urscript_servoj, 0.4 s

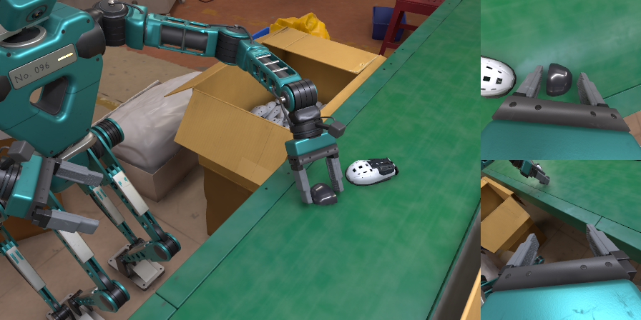R joints 26 48 -5 138 -107 77 10, 411 -157 890, 57 62 -54, 71 -70 -6, 94. L joints 76 37 -72 69 -105 59 2, 670 211 769, 51 -27 -82, -47 -88 0, 68. Torso joints 7. Camera 918 -415 1434, -45 60 -66, 80 59 0
servoj([0.4509, 0.8428, -0.0889, 2.4085, -1.8676, 1.3451, 0.1776]) # right
rq_move(0) # right
servoj([1.3253, 0.6461, -1.2533, 1.1984, -1.8342, 1.0361, 0.0293]) # left
rq_move(70) # left
set_torso([0.007])

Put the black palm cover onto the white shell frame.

servoj([0.4518, 0.8425, -0.0900, 2.4077, -1.8680, 1.3453, 0.1777]) # right
servoj([1.3731, 0.6484, -1.2509, 1.2247, -1.8578, 1.0898, 0.1156]) # left
rq_move(48) # left
